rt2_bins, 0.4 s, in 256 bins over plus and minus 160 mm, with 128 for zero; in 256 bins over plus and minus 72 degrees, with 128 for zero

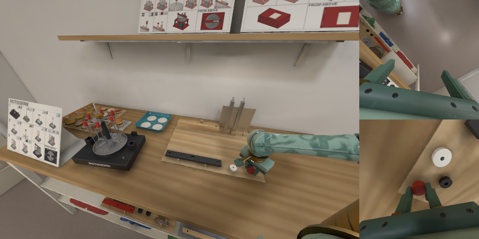R 296 -478 941, 3 -26 -97, 99 12 0, 31. L 449 600 1246, 0 0 -100, -1 100 0, 110. Base. Head -25 34. Camera 132 -37 1438, 76 -35 -55, -42 -91 0

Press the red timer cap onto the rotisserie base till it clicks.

0 159 179 156 128 128 137 206 128 128 128 128 128 128 0 128 128 128 128 128
